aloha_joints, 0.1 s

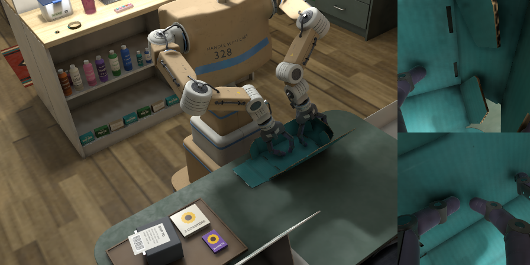R joints 83 14 -106 95 -47 -23 95, 424 -21 22, 28 36 -89, 31 84 45, 10, tips 0 -12 144, 0 14 147. L joints 101 -14 -129 75 -68 4 86, 437 113 38, 21 27 -94, 2 96 28, 90, tips 0 55 146, 0 -52 147. Torso joints 412. Base. Camera 1356 -911 1196, -67 38 -64, 55 83 -9
[1.755, -0.236, -2.247, 1.317, -1.183, 0.075, 1.502, 0.72, 0.000, 0.055, 0.146, 0.000, -0.052, 0.147, 1.444, 0.240, -1.844, 1.649, -0.812, -0.400, 1.657, 0.08, 0.000, -0.012, 0.144, 0.000, 0.014, 0.147, 0.412, 0.000, 0.000, 0.000]

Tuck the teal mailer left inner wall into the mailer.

[1.748, -0.236, -2.249, 1.315, -1.179, 0.069, 1.503, 0.71, 0.000, 0.054, 0.146, 0.000, -0.052, 0.147, 1.425, 0.238, -1.858, 1.631, -0.794, -0.404, 1.637, 0.29, 0.000, -0.039, 0.151, 0.000, 0.014, 0.147, 0.411, 0.000, 0.000, 0.000]
